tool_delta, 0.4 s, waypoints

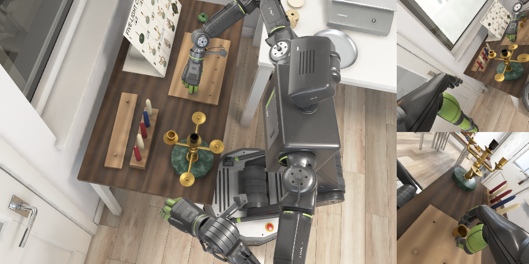R 53 1400 832, -1 100 0, -25 0 -97, 24, tips 15 28 124, 23 67 125, 7 66 125, -10 40 63, -21 40 57. L 23 1049 210, 0 100 0, 76 0 -65, 96, tips 15 12 123, 21 -106 124, 4 -106 125, -13 -107 122, -28 -104 102. Base. Camera 1448, 4 91 41, 100 -5 0

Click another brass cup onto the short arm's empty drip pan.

R517533437500500483485t502518495i499491498m500490497r500500496l500500497 L500500500 B500500500
